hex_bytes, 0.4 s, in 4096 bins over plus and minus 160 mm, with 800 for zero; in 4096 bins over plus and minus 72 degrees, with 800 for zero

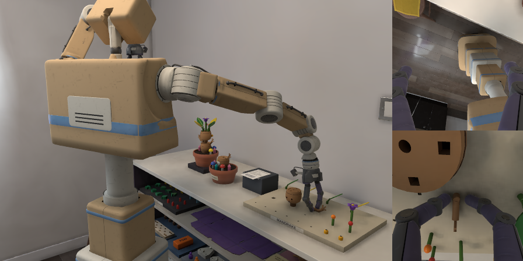R 440 531 1145, 10 99 -14, 79 0 61, 19, tips 0 -18 146, 0 18 147. L -292 60 1604, 0 100 0, 87 0 -50, 126, tips 0 75 146, 0 -74 147. Base. Camera 565, 0 20 98, 100 1 0

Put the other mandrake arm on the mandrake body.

8017EB802800800800FFF8008457FE8007CF801800800800800800800000800800800800800800800800800
